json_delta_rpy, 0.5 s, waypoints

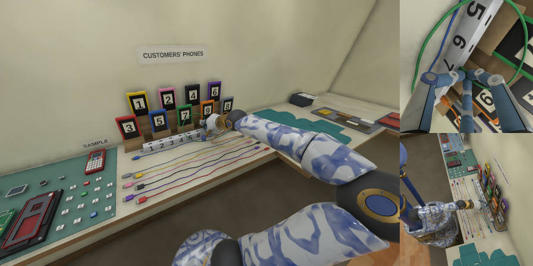R 529 -173 59, 84 0 -54, 54 0 84, 5, tips 0 -11 141, 8 6 146, -8 7 147. Base. Head -26 35. Camera 18 112 417, 74 -36 -57, -44 -90 0

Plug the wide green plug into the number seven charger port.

{"arm": {"position": {"x": 0.4, "y": 1.0, "z": -5.6}, "rotation": {"roll": 0.1, "pitch": 14.8, "yaw": 0.1}, "grip": 0.07, "thumb": {"thumb_x": 0.0, "thumb_y": 1.8, "thumb_z": -1.0}, "index": {"index_x": -20.6, "index_y": -13.3, "index_z": -13.6}, "middle": {"middle_x": 20.4, "middle_y": -13.9, "middle_z": -13.8}}, "base": {"forward": 0.0, "left": -0.1, "turn_left": 0.0}}
